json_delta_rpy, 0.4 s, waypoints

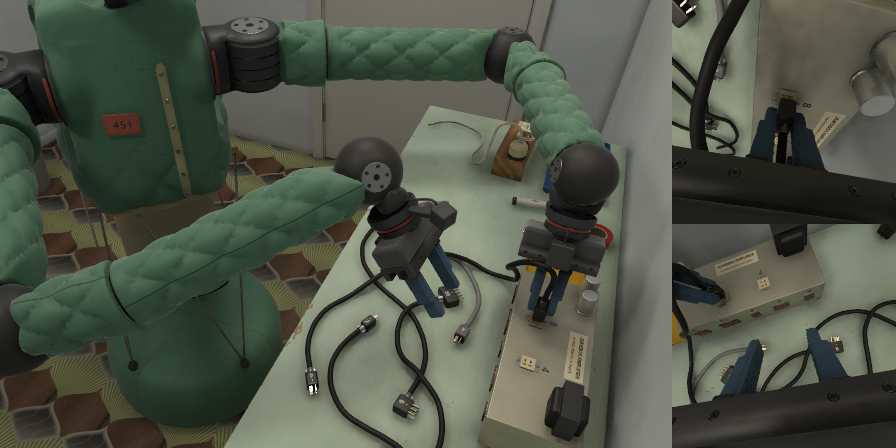R 759 327 177, 45 37 -81, 63 -78 0, 49. L 782 499 107, 27 -27 -92, 71 70 0, 17. Camera 1188 -7 771, -69 28 -66, 37 93 1

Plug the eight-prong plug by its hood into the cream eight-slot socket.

{"right": {"position": {"x": 0.4, "y": 0.0, "z": -0.4}}, "left": {"position": {"x": 0.1, "y": -0.9, "z": -7.1}, "rotation": {"roll": 0.1, "pitch": 0.1, "yaw": 0.0}, "grip": 0.00}}
